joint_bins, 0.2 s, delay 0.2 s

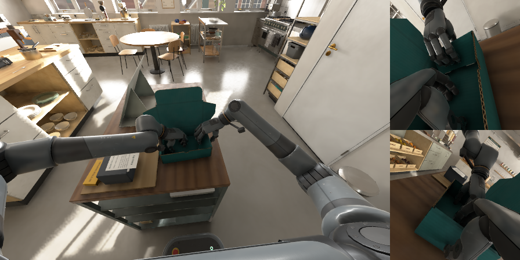R joints 32 41 -27 99 93 -78 -55, 532 -94 900, -2 20 -98, -7 98 20, 38, tips 17 20 123, 26 74 124, 6 75 124, -15 77 121. L joints 64 61 -83 117 61 -36 22, 523 43 878, 0 0 -100, -54 84 0, 43, tips 16 -17 123, 26 -78 124, 6 -76 124, -15 -77 121. Torso joints 655. Base. Camera 126 -7 1411, 69 -6 -72, -9 -100 0

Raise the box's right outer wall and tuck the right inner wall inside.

128 128 128 128 128 128 128 76 128 129 128 128 127 128 128 127 128 128 128 128 128 128 128 128 128 128 128 75 128 127 128 128 129 128 128 128 128 128 128 128 128 128 128 128
